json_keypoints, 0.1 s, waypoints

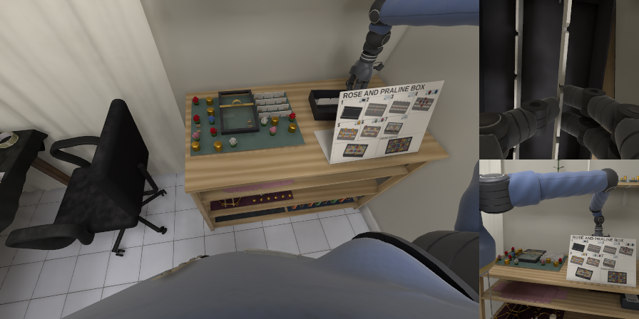R 831 -624 98, -9 -4 -100, -99 8 9, 0, tips 0 -9 176, 15 10 178, -15 10 177. Base. Head -6 57. Camera 127 -16 717, 54 -5 -84, -10 -99 0
{"arm": {"points": [841.7, -619.4, 217.9, 841.0, -624.5, 97.6, 821.2, -622.9, 99.3], "thumb": [0.0, -9.3, 175.9], "index": [15.2, 10.0, 177.5], "middle": [-15.2, 9.5, 177.3]}, "base": [0.0, 0.0, 0.000], "head": [-0.103, 0.988]}

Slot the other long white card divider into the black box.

{"arm": {"points": [842.8, -616.6, 207.9, 841.4, -620.6, 87.6, 821.6, -618.8, 89.4], "thumb": [0.0, 17.3, 160.9], "index": [15.2, -10.3, 168.1], "middle": [-15.2, -10.2, 167.9]}, "head": [-0.101, 0.988]}
